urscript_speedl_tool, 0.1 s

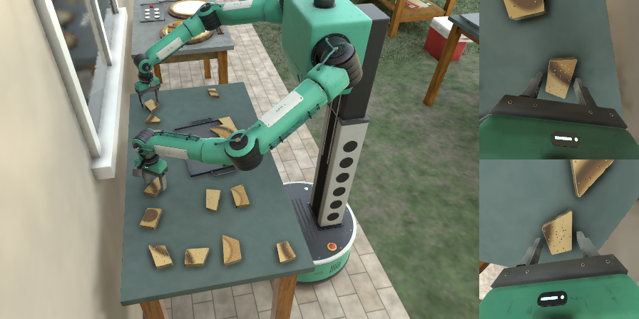R -443 1013 1533, 0 100 0, -75 -1 -66, 71. L -328 1014 979, 0 100 0, -90 0 44, 64. Base. Camera 1039, -1 67 74, 100 1 0

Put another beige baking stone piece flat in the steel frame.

speedl(in_tool([0.000, 0.000, 0.000, 0.00, 0.00, 0.00]), a=5) # right
rq_move(90) # right
speedl(in_tool([0.000, 0.000, 0.000, 0.00, 0.00, 0.00]), a=5) # left
rq_move(198) # left
set_base([0.000, 0.000, 0.00])
